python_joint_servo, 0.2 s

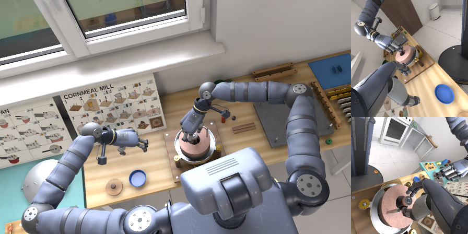R joints 85 25 -99 92 120 -62 -69, 441 5 183, 0 0 -100, -56 83 0, 38, tips 15 20 125, 24 73 125, 6 73 125, -10 40 66, -21 39 60. L joints 70 73 -77 111 114 -65 -61, 422 259 213, 0 0 -100, 0 100 0, 70, tips 15 -4 125, 23 -90 126, 7 -89 126, -10 -40 66, -21 -39 60. Torso joints 746. Base. Camera -73 90 1307, 48 -2 -88, -21 -97 -9
right.servo_j([1.483, 0.437, -1.720, 1.600, 2.091, -1.079, -1.200])
right.gripper.move(0.038)
right.move_thumb(0.015, 0.020, 0.125)
right.move_index(0.024, 0.073, 0.125)
right.move_middle(0.006, 0.073, 0.125)
right.move_ring(-0.010, 0.040, 0.066)
right.move_little(-0.021, 0.039, 0.060)
left.servo_j([1.219, 1.280, -1.344, 1.936, 1.995, -1.138, -1.067])
left.gripper.move(0.070)
left.move_thumb(0.015, -0.004, 0.125)
left.move_index(0.023, -0.090, 0.126)
left.move_middle(0.007, -0.089, 0.126)
left.move_ring(-0.010, -0.040, 0.066)
left.move_little(-0.021, -0.039, 0.060)
torso.move(0.746)
base.move(0.000, 0.000, 0.000)

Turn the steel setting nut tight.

right.servo_j([1.455, 0.296, -1.683, 1.409, 2.140, -1.388, -1.602])
right.move_thumb(0.015, 0.019, 0.125)
left.servo_j([1.213, 1.279, -1.347, 1.934, 1.993, -1.132, -1.073])
torso.move(0.749)
